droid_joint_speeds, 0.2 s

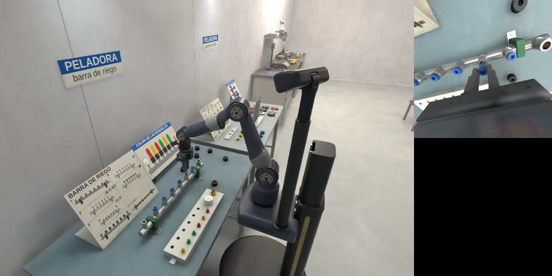R joints -7 32 84 0 64 7, 516 60 148, 0 1 -100, 0 -100 -1, 20. Torso joints 505. Base. Camera -69 985 925, 38 -80 -47, -90 -43 -1

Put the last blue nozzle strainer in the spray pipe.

[0.00, 0.07, 0.06, 0.00, -0.13, 0.00, 0.87, 0.000, 0.000, 0.000, 0.00]
